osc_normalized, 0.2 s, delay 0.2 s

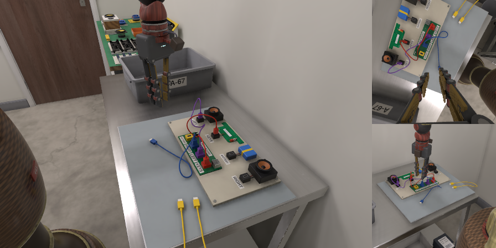R 582 19 186, 1 -3 -100, -90 -44 1, 29. Camera 442 -543 507, 29 75 -59, 93 -36 0

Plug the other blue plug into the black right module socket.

[-0.034, -0.005, -0.263, 0.009, 0.009, 0.004, 0.57]
